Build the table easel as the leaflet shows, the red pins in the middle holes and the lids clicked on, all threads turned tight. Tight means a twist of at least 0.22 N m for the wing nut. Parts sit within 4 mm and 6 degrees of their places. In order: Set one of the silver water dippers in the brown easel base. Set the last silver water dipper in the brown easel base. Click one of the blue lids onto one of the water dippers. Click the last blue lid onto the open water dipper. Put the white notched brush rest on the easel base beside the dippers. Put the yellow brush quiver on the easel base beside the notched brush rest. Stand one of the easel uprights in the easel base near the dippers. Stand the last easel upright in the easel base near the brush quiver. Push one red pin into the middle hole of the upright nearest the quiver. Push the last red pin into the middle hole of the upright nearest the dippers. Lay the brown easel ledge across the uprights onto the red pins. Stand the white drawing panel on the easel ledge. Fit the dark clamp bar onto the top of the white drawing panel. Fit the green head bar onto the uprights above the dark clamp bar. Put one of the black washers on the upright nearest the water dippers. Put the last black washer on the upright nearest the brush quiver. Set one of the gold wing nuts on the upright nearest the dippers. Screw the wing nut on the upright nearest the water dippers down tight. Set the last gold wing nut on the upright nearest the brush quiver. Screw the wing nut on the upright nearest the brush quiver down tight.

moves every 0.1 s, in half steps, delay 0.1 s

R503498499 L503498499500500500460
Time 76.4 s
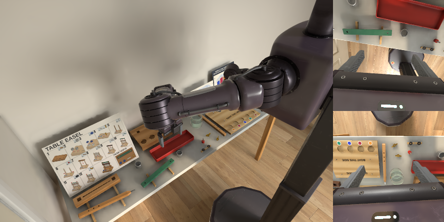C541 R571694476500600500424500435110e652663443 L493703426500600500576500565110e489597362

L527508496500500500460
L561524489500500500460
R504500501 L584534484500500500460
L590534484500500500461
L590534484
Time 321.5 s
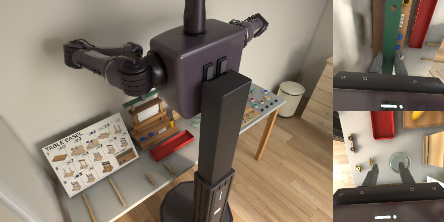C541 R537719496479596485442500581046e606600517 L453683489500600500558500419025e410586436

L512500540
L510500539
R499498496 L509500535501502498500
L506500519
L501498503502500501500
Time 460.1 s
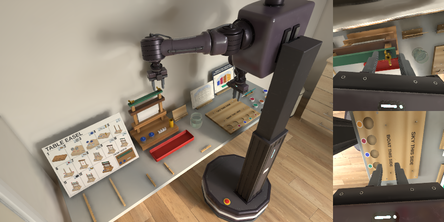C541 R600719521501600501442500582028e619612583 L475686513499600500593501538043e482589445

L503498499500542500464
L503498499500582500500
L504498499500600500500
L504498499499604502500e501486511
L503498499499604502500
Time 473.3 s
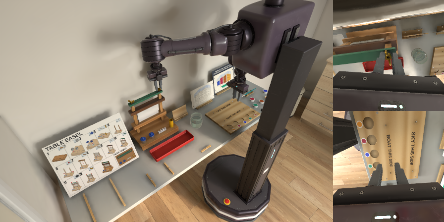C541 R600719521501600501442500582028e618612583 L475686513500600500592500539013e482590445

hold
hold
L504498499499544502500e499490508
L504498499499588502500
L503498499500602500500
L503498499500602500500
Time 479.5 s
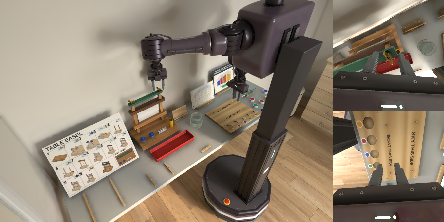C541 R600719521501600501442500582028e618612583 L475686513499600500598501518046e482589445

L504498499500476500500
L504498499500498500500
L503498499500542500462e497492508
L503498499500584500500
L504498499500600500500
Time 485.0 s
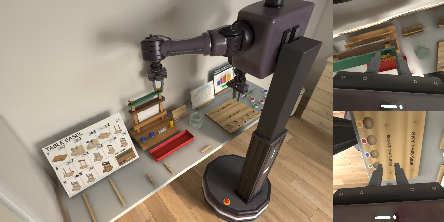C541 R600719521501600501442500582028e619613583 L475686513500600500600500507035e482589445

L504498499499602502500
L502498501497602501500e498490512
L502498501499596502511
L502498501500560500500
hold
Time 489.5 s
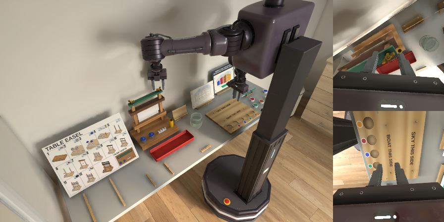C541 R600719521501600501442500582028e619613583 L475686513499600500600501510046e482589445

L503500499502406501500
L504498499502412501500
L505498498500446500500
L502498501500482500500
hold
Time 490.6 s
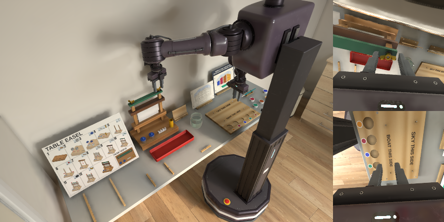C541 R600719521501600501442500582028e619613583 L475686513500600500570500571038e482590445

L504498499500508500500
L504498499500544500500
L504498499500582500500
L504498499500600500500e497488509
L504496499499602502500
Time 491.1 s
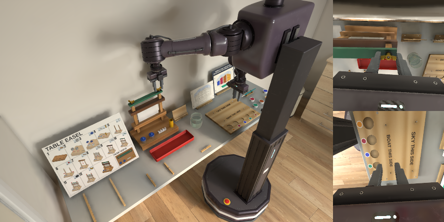C541 R600719521501600501442500582028e619613583 L475686513500600500589500545035e482590444

L504496499499602502500
L502496501497602501500
L502496501497602501500
L502496501500596500511e499490508
L504496499500560500500
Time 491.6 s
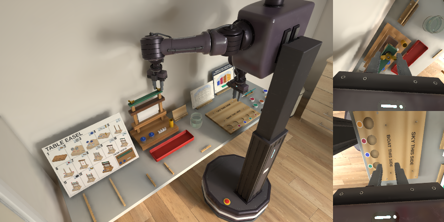C541 R600719521501600501442500582028e619613583 L475686513500600500587500451035e482588446

L504496499499520502500
hold
hold
hold
L503500499500498500500
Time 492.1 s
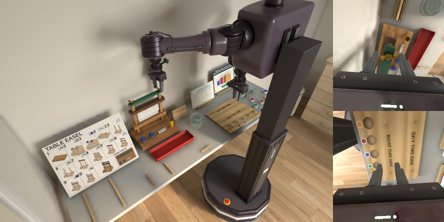C541 R600719521501600501442500582028e619613583 L475686513500600500571500430046e482587446

L503500499500484500500
L503498499500466500500
L503498499502446501500
L503498499502432501500
L503498497500426500500e499502504
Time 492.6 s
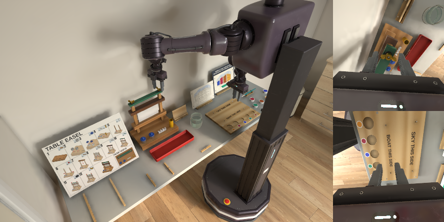C541 R600719521501600501442500582028e619613583 L475686513499600500590501456046e482588445

L503498499500424500500
L504498501500424500500
L504498499500426500460
L503498499500440500460
L503498499500456500460
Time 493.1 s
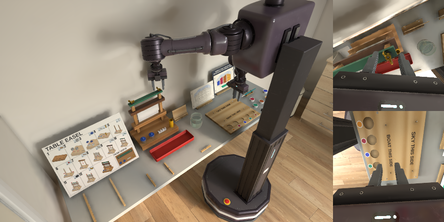C541 R600719521501600501442500582028e619613583 L475686513500600500597500524046e482590445

L503498499500476500460
hold
hold
hold
hold
hold
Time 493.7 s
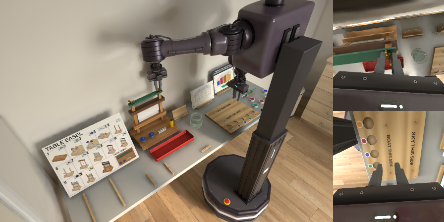C541 R600719521501600501442500582028e619613583 L475686513500600500592500539013e482590445

L504496499
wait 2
L504496501500542500500e499488508
L504496501500586500500
L504496499500602500500
L504496499500602500500
L504496499499602502500
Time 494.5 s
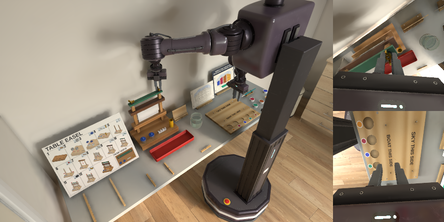C541 R600719521501600501442500582028e619613583 L475686513500600500599500488013e482588445

L504496499499602502500e499488508
L504496499500602500500
L502496501500596500533
L502496501500560500500
L504496499499520502500
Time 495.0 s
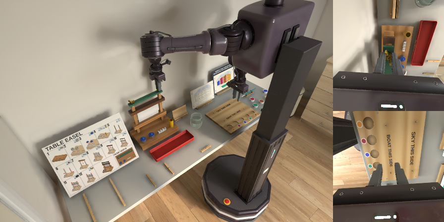C541 R600719521501600501442500582028e619613583 L475686513500600500542500409013e482586446

L504496499
L503498499500500500500
hold
L503498497500496500500
L503498497500484500500
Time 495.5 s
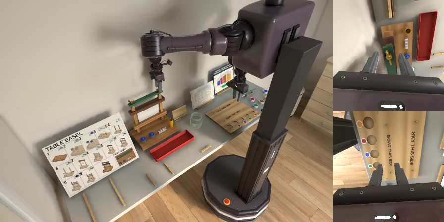C541 R600719521501600501442500582028e619613583 L475686513500600500539500408046e482586446

L503498499500466500500
L504498499500438500500e500500506
L504498499500416500500
L502498501500408500500
L503498499500406500500
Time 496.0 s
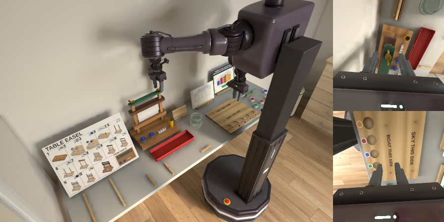C541 R600719521501600501442500582028e619613583 L475686513500600500581500441046e482587446

L503498499501406503500
L503498499501404503500e497506503
L504498499500404500500
L504498499501406498500
L503500499500406500500
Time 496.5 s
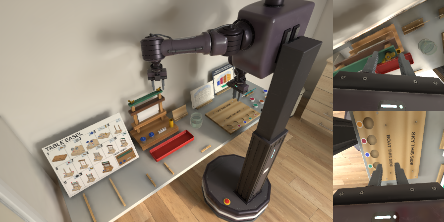C541 R600719521501600501442500582028e619613583 L475686513499600500598501519046e482589445

L503498499502412501500e499504504
L504498499502446501500
L504498499500482500500
hold
L502498501500500500460
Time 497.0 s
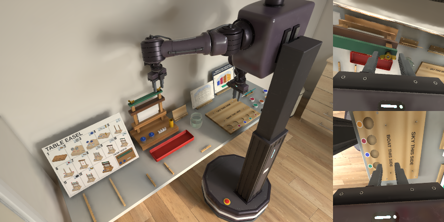C541 R600719521501600501442500582028e619613583 L475686513499600500570500571046e482590445

L503498499500500500460
L503498499500500500460
hold
hold
L504498499500500500464
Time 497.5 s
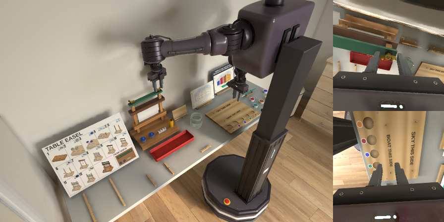C541 R600719521501600501442500582028e619613583 L475686513500600500570500571035e482590445

L504498499500508500500
L504498499500544500500
L504498499500582500500
L504498499500600500500e497492509
L504498499499602502500
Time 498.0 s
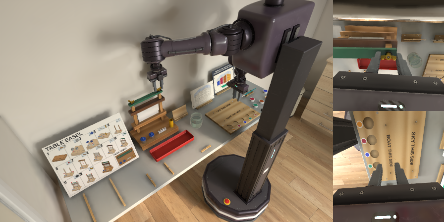C541 R600719521501600501442500582028e619613583 L475686513500600500593500536035e482589445

L504496499499602502500
L503496499497602501500e500490513
L502496501497602501500
L504496501499596502511
L504496499500560500500
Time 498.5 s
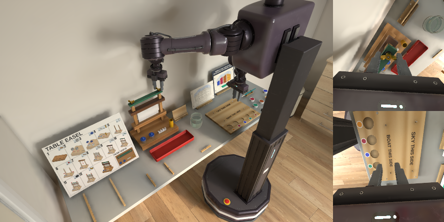C541 R600719521501600501442500582028e619613583 L475686513500600500587500451035e482587446

L503496499500520500500
hold
L502498501499498502500
L502500501500484500500
L504500499500466500500
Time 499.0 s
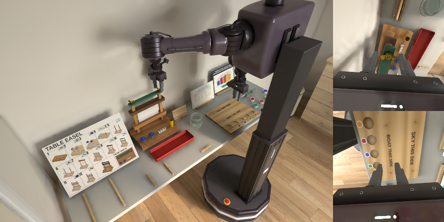C541 R600719521501600501442500582028e619613583 L475686513500600500572500431046e482587446

L503498497502446501500e499500504
L503498497502430501500
L504498499500426500500
L504498499500426500500
L502498501500424500500
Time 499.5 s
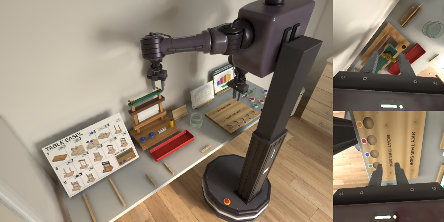C541 R600719521501600501442500582028e619612582 L475686513500600500598500483046e482588445

L503498499500426500460
L504498499500440500460
L504498499500456500460e497498508
L503498499500476500500
L503496499500500500500
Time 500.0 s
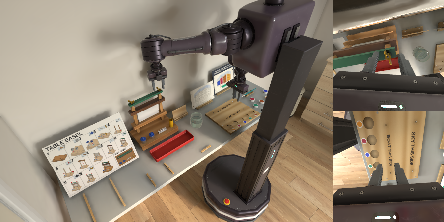C541 R600719521501600501442500582028e619613583 L475686513500600500593500536046e482589445

L503498499500542500468
L503500499500582500500
L504498499500600500500
L504498499499602502500e499490508
L504498499499602502500
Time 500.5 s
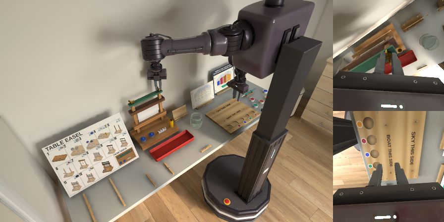C541 R600719521501600501442500582028e619613583 L475686513500600500598500478013e482588445

L503498499500602500500
L503498499500602500500e501490511
L502498501499596502533
L502498501499560502500
L503498499500520500500
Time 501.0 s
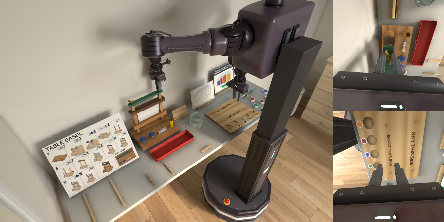C541 R600719521501600501442500582028e619613583 L475686513500600500542500409013e482586446

hold
hold
L504498499
L504498499500498500500
L504498501500484500500
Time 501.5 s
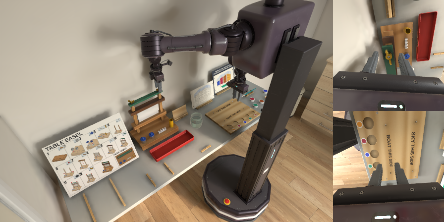C541 R600719521501600501442500582028e619613583 L475686513500600500539500408046e482586446

L502498501499466502500
L503500499499438502500
L503500497500416500500
L503498499502408501500e500506500
L503496499502406501500
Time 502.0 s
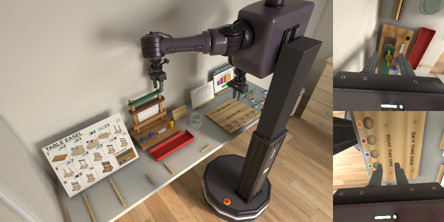C541 R600719521501600501442500582028e619613583 L475686513500600500581500441046e482587445

L504498499500406500500
L504500499500404500500
L503498499500404500500e498502506
L503498499502406501500
L504496501502406501500
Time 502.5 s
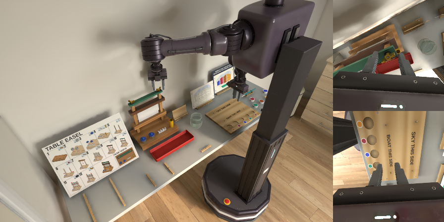C541 R600719521501600501442500582028e619613583 L475686513500600500598500519046e482589445

L503498497500412500500
L503498499500446500500
L504498501500482500500
L504498499
L503498499500500500460
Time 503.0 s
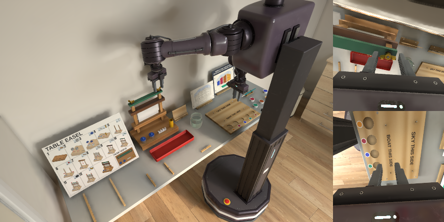C541 R600719521501600501442500582028e619613583 L475686513499600500570501571046e482591445

L503498499500500500460
L504498499500500500460
L504498499500500500460
L504498499
hold
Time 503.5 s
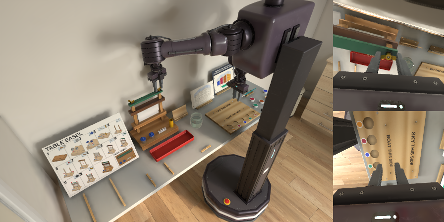C541 R600719521501600501442500582028e619613583 L475686513500600500570500571035e482591445

hold
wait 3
L504498499500536500500
L504498499500574500500e497490509
L504498499500584500500
L504498501500584500500
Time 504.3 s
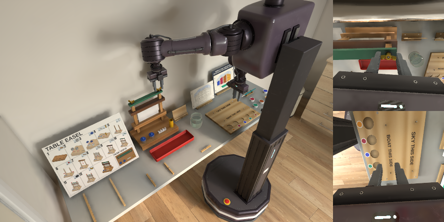C541 R600719521501600501442500582028e619613583 L475686513500600500594500535035e482589445

L504498501500584500500
L504498499500584500500
L504498499500584500500e501490509
L503498499499578502500
L503498499499550502500
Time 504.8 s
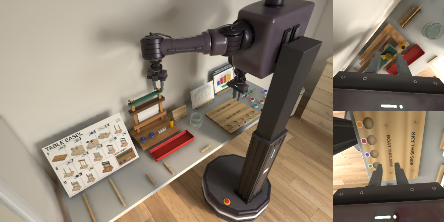C541 R600719521501600501442500582028e619613583 L475686513500600500591500458035e482587445

hold
hold
L502498501
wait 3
L502498501
hold
hold
L502498501500530500500
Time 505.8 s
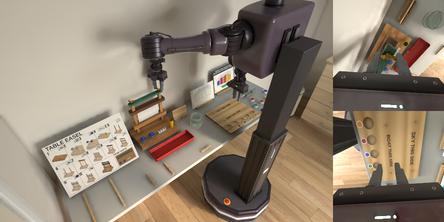C541 R600719521501600501442500582028e619613583 L475686513500600500588500452035e482587446

L502498501500554500500
L503498499499538502500
L503498499499514502500
hold
hold
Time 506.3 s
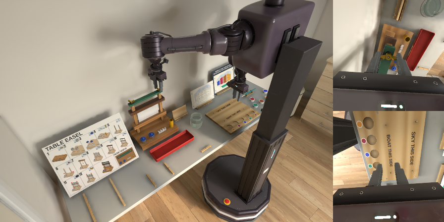C541 R600719521501600501442500582028e619613583 L475686513500600500572500431035e482587446

L503498499500530500500
L503498499500554500500
L503498499500540500500
hold
hold
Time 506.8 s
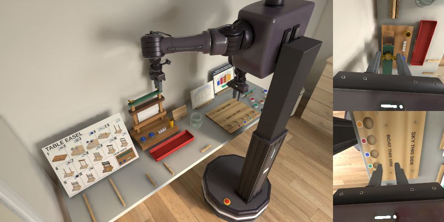C541 R600719521501600501442500582028e619613583 L475686513500600500553500415035e482587446

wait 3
L504498499
hold
hold
L504498499500532500500e499490508
L504498499500556500500
L503498499500540500500
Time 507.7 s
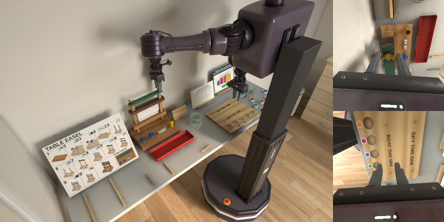C541 R600719521501600501442500582028e619612583 L475686513500600500534500406035e482585446

L503498499500514500500
hold
hold
L502498501501502503512
hold
L502498501500500500500
